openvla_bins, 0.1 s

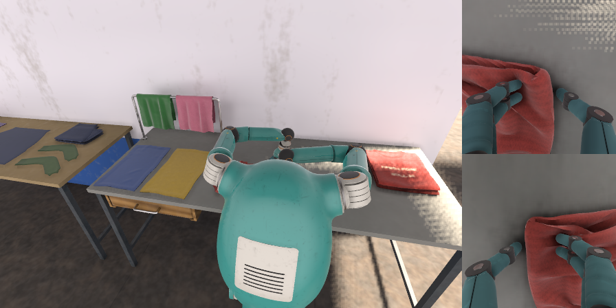R 227 200 1225, -10 80 59, -95 -26 19, 54, tips 0 -36 146, 12 35 147, -12 35 147. L 268 90 1388, -10 81 58, 97 21 -13, 54, tips 0 36 145, 12 -35 147, -12 -35 146. Base. Camera 1683, -6 -83 -55

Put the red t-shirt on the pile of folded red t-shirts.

128 129 128 128 128 128 110 128 128 128 128 128 128 128 128 128 128 129 129 128 128 128 111 128 128 128 128 128 128 128 128 128 128 128 128
